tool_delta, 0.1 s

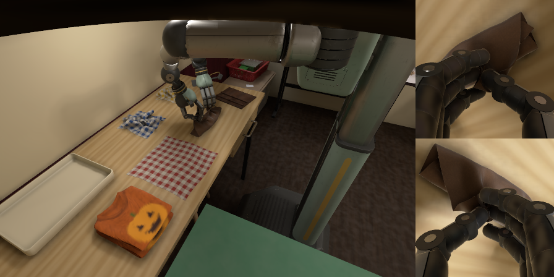R 9 601 988, 23 90 -36, 20 -41 -89, 0, tips 0 -5 143, 23 4 145, 0 12 147, -23 3 144. L -46 600 875, 43 90 3, -84 41 -35, 0, tips 0 5 142, 23 -4 144, 0 -12 147, -23 -4 145. Base. Camera 1446, 0 64 77, 100 -1 0

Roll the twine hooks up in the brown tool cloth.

R495494503501500499500t500506497i500501500m500492497r500500500 L495507503500500500501t500496499i500499500m500507497r500500499 B500500500
